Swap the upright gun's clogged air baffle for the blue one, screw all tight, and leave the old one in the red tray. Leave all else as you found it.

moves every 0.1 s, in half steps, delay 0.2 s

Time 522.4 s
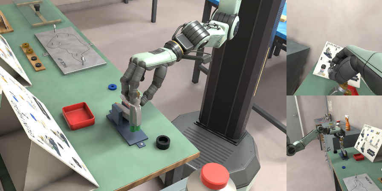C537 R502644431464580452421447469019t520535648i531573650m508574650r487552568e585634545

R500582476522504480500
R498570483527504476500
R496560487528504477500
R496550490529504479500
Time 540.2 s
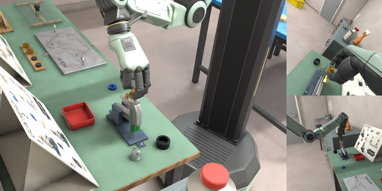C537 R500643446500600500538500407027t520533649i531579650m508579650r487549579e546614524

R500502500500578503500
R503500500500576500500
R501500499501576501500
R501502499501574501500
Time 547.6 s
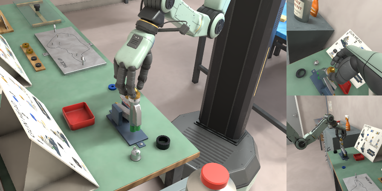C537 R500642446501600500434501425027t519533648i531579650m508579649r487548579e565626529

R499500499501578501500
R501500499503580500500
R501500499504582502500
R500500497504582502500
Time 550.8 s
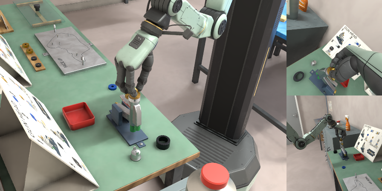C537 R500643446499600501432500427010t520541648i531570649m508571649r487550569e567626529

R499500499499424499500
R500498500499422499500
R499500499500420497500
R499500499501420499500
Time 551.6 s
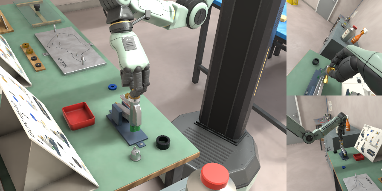C537 R500643446499600500546500411010t521541648i531570649m508570649r487552568e546614524

R501498499501438499500
R501498499501454499500t499515495
R501498499503476500500
hold
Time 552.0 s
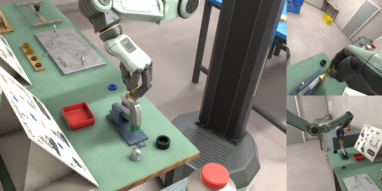C537 R499642446500600499584499447010t521541648i531570650m508570649r487552568e536600514

hold
Rt499510497i499496499m500496498
R501500499500502500500t500502500i500499500m500499500
Rt500499500i500501500m500501500
hold
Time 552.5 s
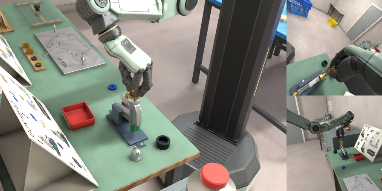C537 R500642446500600500588500452010t521541648i531570650m508570649r487552568e534597512

R500500500t500500499i500501500m500501500
R500500500500504500500t500500499i500501500m500501500
R500500500500520500500t500497500i500504500m500504500
R501500501500538500500t499494500i499508500m500507500r500498504
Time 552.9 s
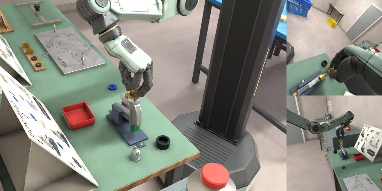C537 R500642446500600500587500451014t521539648i531572650m508572650r487552568e535597512

R500500503500556500500t499494501r500499506
R500500503500570500500t499497500i500503500r500499506
R501500501500578500500r500499506
R503502500500582500500r500498505
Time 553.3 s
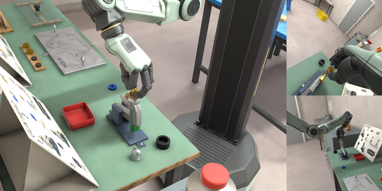C537 R500642446500600500571500429026t520534648i531579650m508578650r487550571e539605518

R503502500500582500500r500499504
R503502500500580500500r500499503
R501500499499580501500
R501500499500578503500t500500501
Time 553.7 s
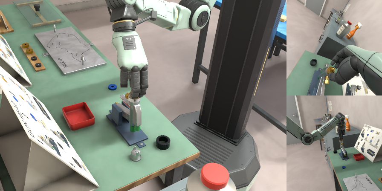C537 R500642446500600500516500401027t520533648i531579650m508579650r487549578e550618526

R500502500501576501500
R500502500501576501500
R501502499501576501500
R501500499501576501500
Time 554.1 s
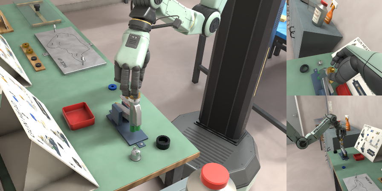C537 R500642446501600500457500410027t520533649i531579650m508579650r487548580e562625530

R501500499501576501500
R501502499501576501500
R501502499503578500500
R500500497504580502500
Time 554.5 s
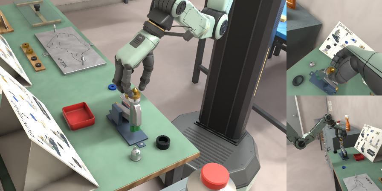C537 R500642446501600499414500449027t520533649i531579650m508579650r487548580e568626527

R500500497504582502500
R500500497503582500500
R501500499503576500500
R500500500504564499500
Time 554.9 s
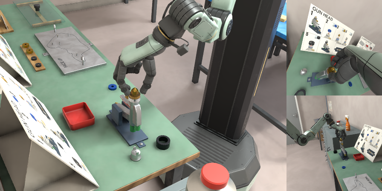C537 R500642446500600499400500508027t520533649i531579650m508579650r487548580e569621517

R500498500504542499500
hold
hold
R501500501500500500500t500501500
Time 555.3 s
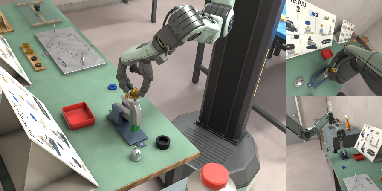C537 R500642446500600500415500553027t520533649i531579650m508579650r487548580e566612506

Rt500505500i500496500m500496500
Rt500506500i500495500m500495500
Rt500506500i500495500m500495500
R500500500500498500500t500506500i500495500m500495500
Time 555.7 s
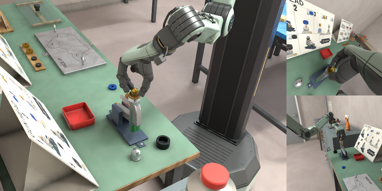C537 R500642446500600500416500554025t520535649i531578650m508578650r487548580e566612506

Rt500505500i500495500m500495500
R500498500500496500500t500500499i500495500m500500499
R500500500500476500500t500505498i499498499m500498499
R500500500500454500500t501512496i499497498m500495497r500501497
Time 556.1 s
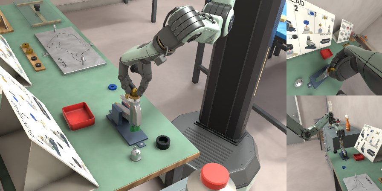C537 R500642446500600500415500553013t520540650i531572650m508573650r487548580e566612506

R501500501500436500500t501518495i498495498m499492497r500500496
R501500501500424500500t501518495i499494498m499492497
R499500501499420499500r500500497
R497500503499420499500t500515495i499493498m500491497r500500497
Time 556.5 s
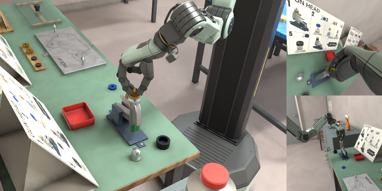C537 R500643446500600501403500524011t520542649i531571649m508572649r487549577e568618513

R499500501497420500500r500500497
R497500500497422500500r500501497
R497500500497424500500r500501497
R497500500499424499500
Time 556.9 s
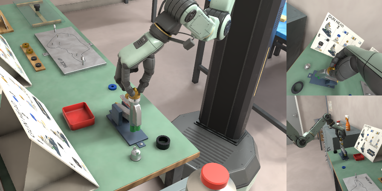C537 R500642446500600501407501463010t520542649i531570650m507572650r487548573e569625524

R497500500499424499500t500517494i499495498m500493497r500501497
R497500500499422499500
R499500499499422499500
R499500499499424499500r500502498
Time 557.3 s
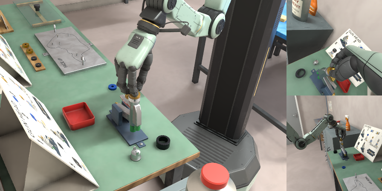C537 R500642446500600501443501418010t520542649i531570649m508572650r487550570e564625530

R499500499499422499500
R499500499500420497500
R499500499500418497500
R499500499500416497500
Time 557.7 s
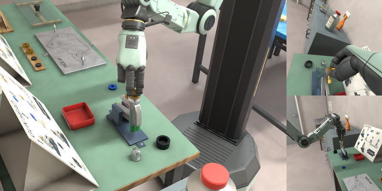C537 R500642447499600500500500400010t520542649i531570649m508572650r487552567e554621528

R500500497500418497500
R500500497501420499500t499516494
R500500497501430499500
R500500497501444499500
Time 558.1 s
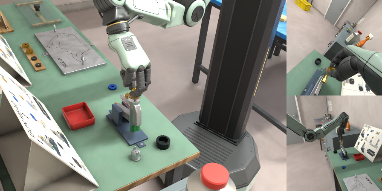C537 R500642447499600499559500419010t521542649i531570649m508572650r487552567e542609521

R501498499501464499500
hold
hold
hold
